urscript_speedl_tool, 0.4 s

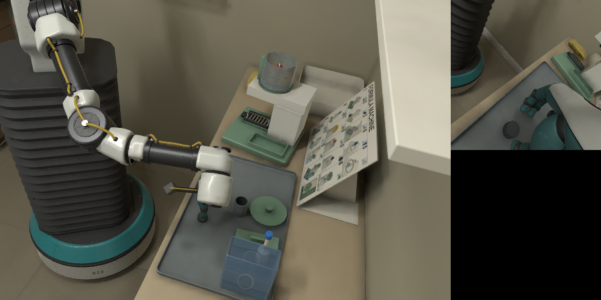R 29 812 649, 0 100 0, 0 0 100, 45, tips 15 17 124, 24 77 126, 6 77 125, -10 40 66, -22 39 60. Base. Camera 1633, 7 67 74, 99 -11 0

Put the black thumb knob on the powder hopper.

speedl(in_tool([0.002, 0.000, 0.017, -0.01, 0.00, -0.02]), a=5)
rq_move(139)
set_thumb([0.000, 0.003, 0.000])
set_index([0.000, -0.003, 0.000])
set_middle([0.000, 0.000, 0.000])
set_ring([0.000, 0.000, 0.000])
set_little([0.000, 0.000, 0.000])
set_base([0.000, 0.000, 0.000])
